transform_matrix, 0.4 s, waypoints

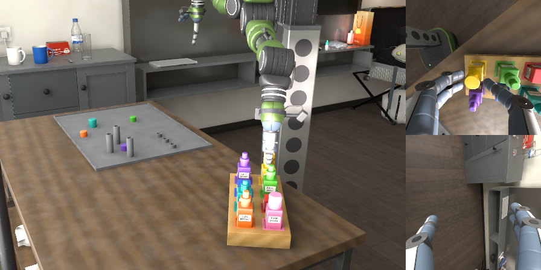R 225 -539 275, 26 -58 -77, 31 -71 63, 126, tips 0 -75 146, 12 74 147, -12 74 147. L 120 604 119, -6 -19 -98, 28 94 -19, 35, tips 0 27 145, 12 -25 146, -12 -26 147. Base. Camera 430 1627 574, -12 -92 -36, -99 12 2
right matrix: 0.913 0.314 0.260 0.225 0.407 -0.707 -0.578 -0.539 0.002 0.634 -0.773 0.275; gripper: 0.126; thumb: 0.000 -0.075 0.146; index: 0.012 0.074 0.147; middle: -0.012 0.074 0.147
left matrix: -0.958 0.282 -0.058 0.120 0.288 0.939 -0.186 0.604 0.003 -0.195 -0.981 0.119; gripper: 0.035; thumb: 0.000 0.027 0.145; index: 0.012 -0.025 0.146; middle: -0.012 -0.026 0.147
base: 0.000 0.000 0.000

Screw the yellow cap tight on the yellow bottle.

right matrix: 0.913 0.314 0.259 0.225 0.407 -0.707 -0.578 -0.539 0.002 0.634 -0.774 0.275
left matrix: -0.957 0.284 -0.058 0.119 0.290 0.939 -0.187 0.602 0.001 -0.195 -0.981 0.119
